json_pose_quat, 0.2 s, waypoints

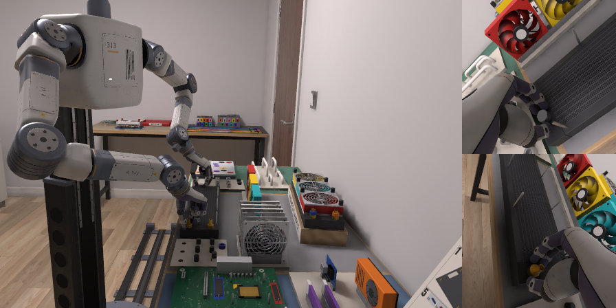R 395 -31 845, 0 0 -100, 19 98 0, 19, tips 15 30 124, 24 65 126, 7 63 125, -10 40 64, -22 39 58. L 246 336 845, 0 0 -100, -95 -32 0, 19, tips 15 -30 125, 24 -63 126, 6 -64 125, -10 -40 66, -21 -39 60. Base. Camera 888 -906 1299, -37 90 -22, 92 39 3
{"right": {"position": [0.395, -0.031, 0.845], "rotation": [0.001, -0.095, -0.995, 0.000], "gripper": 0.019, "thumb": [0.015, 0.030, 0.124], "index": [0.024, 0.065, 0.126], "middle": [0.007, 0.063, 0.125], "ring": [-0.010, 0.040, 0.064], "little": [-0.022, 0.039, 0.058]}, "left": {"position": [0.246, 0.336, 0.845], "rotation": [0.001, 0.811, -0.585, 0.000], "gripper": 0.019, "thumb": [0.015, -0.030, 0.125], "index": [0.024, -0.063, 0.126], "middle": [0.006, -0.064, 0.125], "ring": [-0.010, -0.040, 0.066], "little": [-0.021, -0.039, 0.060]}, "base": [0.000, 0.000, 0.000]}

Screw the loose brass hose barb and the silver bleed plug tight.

{"right": {"gripper": 0.011, "thumb": [0.015, 0.034, 0.124], "index": [0.024, 0.060, 0.125], "middle": [0.007, 0.058, 0.125], "ring": [-0.010, 0.040, 0.066], "little": [-0.022, 0.039, 0.059]}, "left": {"position": [0.246, 0.335, 0.844], "rotation": [0.001, 0.810, -0.587, -0.001], "gripper": 0.000, "thumb": [0.015, -0.035, 0.125], "index": [0.024, -0.059, 0.126], "middle": [0.006, -0.060, 0.125], "ring": [-0.010, -0.041, 0.066]}}
